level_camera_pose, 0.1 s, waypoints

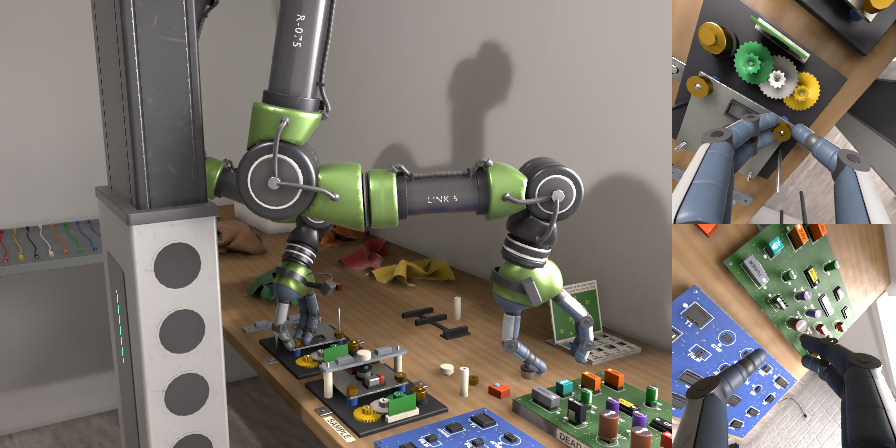R 295 382 844, 41 91 -1, 91 -41 -9, 37, tips 0 -28 145, 12 27 146, -12 26 146. L -84 489 1176, 0 100 1, -58 1 -81, 16, tips 0 17 145, 12 -15 146, -12 -17 146. Base. Camera 1330, 0 22 98, 100 2 0
R574595461541591499591459491037t500500500i500500500m500500500 L479622544500600501442501419016t500500500i500500500m500500500 B500500500

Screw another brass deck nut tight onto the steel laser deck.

R574596461541591499591459492038m500501500 L479622544500600500500500400017m500499500 B500501500
